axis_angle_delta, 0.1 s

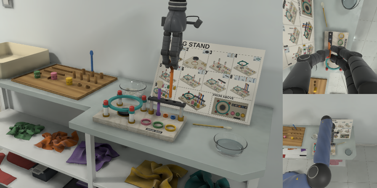R 840 -516 240, -1 0 -100, -91 -41 1, 0, tips 0 -11 176, 15 10 178, -15 8 178. Base. Camera 133 -1137 518, 62 68 -40, 75 -66 3

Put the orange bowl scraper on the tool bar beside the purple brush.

position: -0.2 0.2 -0.1; rotation: -0.33 0.94 0.01 1.0; thumb: 0.0 1.0 -0.4; index: 0.0 -0.7 -0.2; middle: 0.0 -0.8 -0.3
base: 0.0 0.0 0.0
